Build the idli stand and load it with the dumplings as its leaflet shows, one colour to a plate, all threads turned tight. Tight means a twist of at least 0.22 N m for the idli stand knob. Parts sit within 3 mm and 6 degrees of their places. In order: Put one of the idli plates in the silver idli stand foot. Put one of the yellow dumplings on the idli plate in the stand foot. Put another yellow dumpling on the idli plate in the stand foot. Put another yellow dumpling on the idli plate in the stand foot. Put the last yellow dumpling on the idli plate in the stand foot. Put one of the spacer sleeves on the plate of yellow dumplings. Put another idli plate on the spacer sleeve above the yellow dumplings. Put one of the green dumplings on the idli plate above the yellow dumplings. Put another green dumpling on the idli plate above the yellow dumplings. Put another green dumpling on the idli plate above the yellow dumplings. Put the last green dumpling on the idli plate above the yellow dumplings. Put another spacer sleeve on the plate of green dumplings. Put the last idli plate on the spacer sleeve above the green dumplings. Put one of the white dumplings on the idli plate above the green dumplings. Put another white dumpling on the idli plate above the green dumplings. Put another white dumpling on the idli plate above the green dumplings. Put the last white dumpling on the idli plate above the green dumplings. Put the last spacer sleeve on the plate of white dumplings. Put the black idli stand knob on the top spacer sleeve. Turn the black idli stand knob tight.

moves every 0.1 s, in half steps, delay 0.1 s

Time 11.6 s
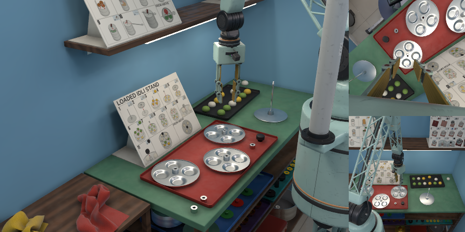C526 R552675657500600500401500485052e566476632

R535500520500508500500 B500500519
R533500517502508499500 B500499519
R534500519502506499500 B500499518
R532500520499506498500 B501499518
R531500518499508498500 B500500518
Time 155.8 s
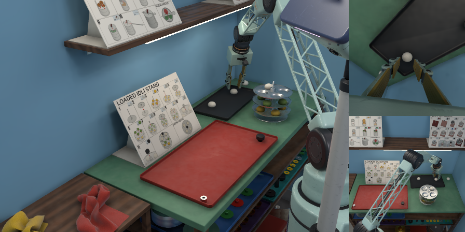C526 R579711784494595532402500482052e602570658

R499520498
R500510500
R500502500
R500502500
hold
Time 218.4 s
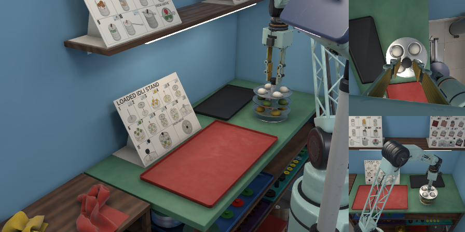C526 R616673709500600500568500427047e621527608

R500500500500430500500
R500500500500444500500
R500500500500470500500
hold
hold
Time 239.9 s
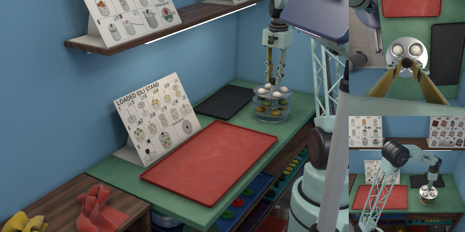C526 R616674709500600501432500573036e621527608

R499500498498540501500
R499500498500540500500
R499500498500540500500
R499500498500540500500
R499500498498540501500
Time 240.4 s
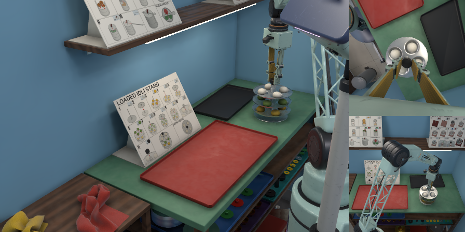C526 R616674709500600501463500593036e620527608

R499500498500540500500
R499500498500538500500
R500500500500500500500
hold
hold
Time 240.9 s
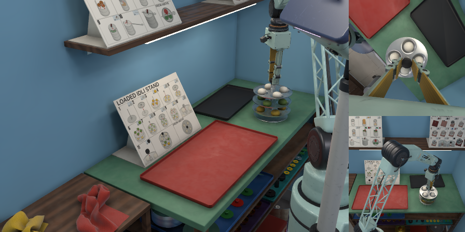C526 R616674709500600501482499598036e620527608

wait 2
R500500500500502500500
R500500500500518500500
R500500500500542500500
R500500500500564500500
R500500500500576500500
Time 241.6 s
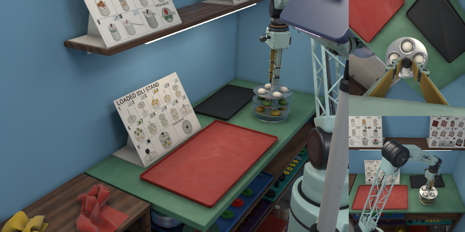C526 R616674709500600501501499600036e621527608

R500500500500570500500
R500500500500558500500
R500500500500538500500
hold
hold
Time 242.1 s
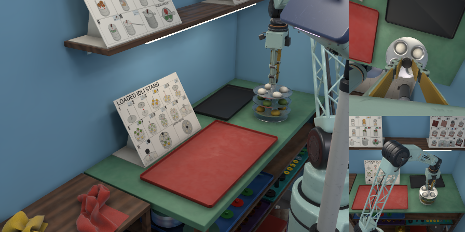C526 R616674709501600500548500588036e620527609

R500498500500502500534
hold
hold
hold
hold
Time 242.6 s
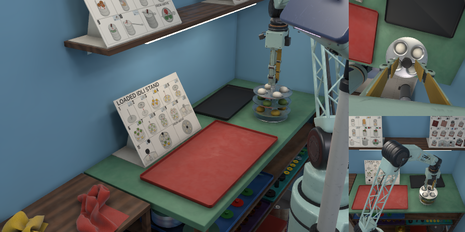C526 R616674709501600500548499587068e620527609

hold
hold
R500484500
R500460500498500501500
R502432495
R501416488
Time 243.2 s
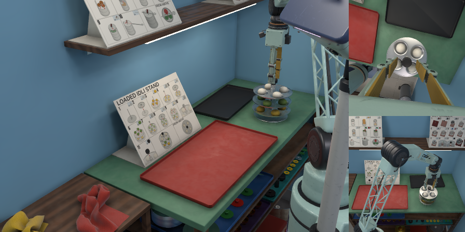C526 R616670709501600500548500587071e621526607

R501416466
R503430443
R503452436
R502470445
R501486466
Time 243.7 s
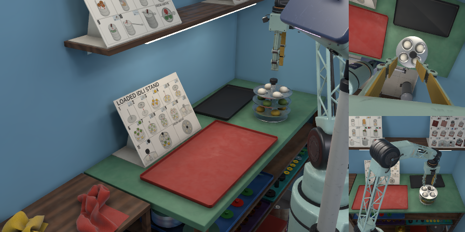C526 R616651698500600501548499587071e621519590

R501494484
R500500496
R500502500
hold
hold
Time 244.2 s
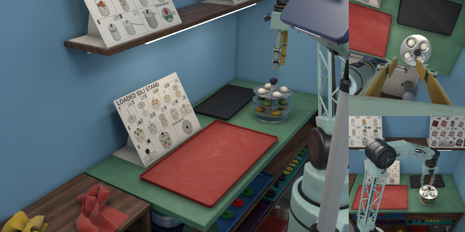C526 R617649694500600500548500587071e622517586

hold
hold
hold
hold
hold
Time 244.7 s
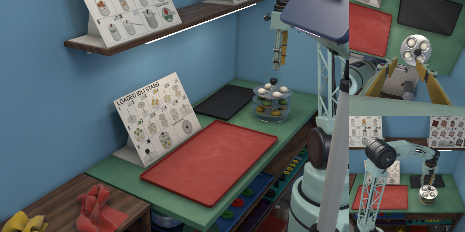C526 R617649694500600499548500587071e622517586

hold
hold
hold
hold
hold
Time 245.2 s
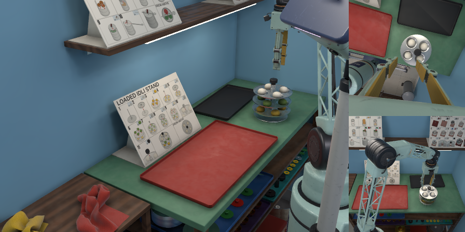C526 R617649694500600499548500587071e622517586

done
